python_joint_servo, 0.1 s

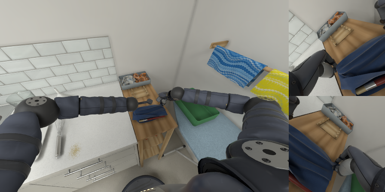R joints 50 66 -71 109 40 -53 54, 530 -312 937, -1 0 -100, 100 1 -1, 0, tips 15 36 125, 17 49 125, 6 45 63, -10 43 56, -22 42 51. L joints 85 0 -114 83 47 -63 96, 542 -102 937, -1 0 -100, -99 12 1, 0, tips 4 -52 119, 19 -36 119, 6 -46 63, -10 -43 56, -22 -42 51. Torso joints 798. Base. Head -20 46. Camera 126 -28 1511, 66 -24 -72, -34 -94 0
right.servo_j([0.874, 1.143, -1.242, 1.895, 0.691, -0.933, 0.951])
right.gripper.move(0.000)
right.move_thumb(0.015, 0.036, 0.125)
right.move_index(0.017, 0.049, 0.125)
right.move_middle(0.006, 0.045, 0.063)
right.move_ring(-0.010, 0.043, 0.056)
right.move_little(-0.022, 0.042, 0.051)
left.servo_j([1.487, -0.005, -1.993, 1.453, 0.827, -1.104, 1.678])
left.gripper.move(0.000)
left.move_thumb(0.004, -0.052, 0.119)
left.move_index(0.019, -0.036, 0.119)
left.move_middle(0.006, -0.046, 0.063)
left.move_ring(-0.010, -0.043, 0.056)
left.move_little(-0.022, -0.042, 0.051)
torso.move(0.798)
base.move(0.000, 0.000, 0.000)
head.move(-0.350, 0.797)

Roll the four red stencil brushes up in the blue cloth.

right.servo_j([0.868, 1.142, -1.239, 1.892, 0.670, -0.922, 0.961])
right.move_thumb(0.019, 0.072, 0.107)
right.move_index(0.024, 0.016, 0.104)
right.move_ring(-0.011, 0.043, 0.056)
right.move_little(-0.021, 0.041, 0.051)
left.servo_j([1.486, -0.004, -1.997, 1.455, 0.807, -1.105, 1.690])
left.move_thumb(0.018, -0.076, 0.107)
left.move_index(0.023, -0.018, 0.106)
left.move_middle(0.006, -0.044, 0.063)
left.move_ring(-0.010, -0.043, 0.055)
left.move_little(-0.021, -0.042, 0.051)
